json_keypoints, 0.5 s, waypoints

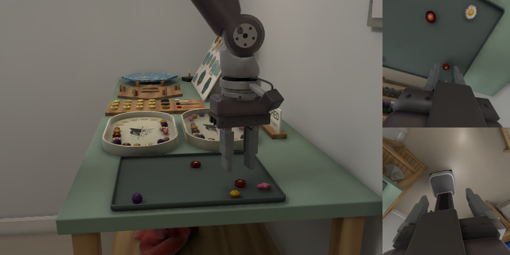R 334 -106 234, 0 0 -100, 0 -100 0, 94. L 492 419 48, 0 0 -100, 74 67 0, 32. Base. Camera 708 -193 304, -43 86 -28, 89 45 -1
{"right": {"points": [333.8, -106.2, 354.0, 333.6, -49.3, 234.0, 333.6, -163.3, 234.1]}, "left": {"points": [491.8, 418.5, 167.5, 511.2, 436.1, 47.6, 472.5, 401.0, 47.5]}, "base": [0.0, 0.0, 0.000]}

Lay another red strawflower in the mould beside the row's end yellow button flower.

{"right": {"points": [333.6, -105.9, 354.1, 333.4, -48.9, 234.1, 333.5, -162.9, 234.1]}, "left": {"points": [497.6, 413.9, 158.7, 517.9, 431.5, 38.9, 479.5, 396.1, 38.6]}}
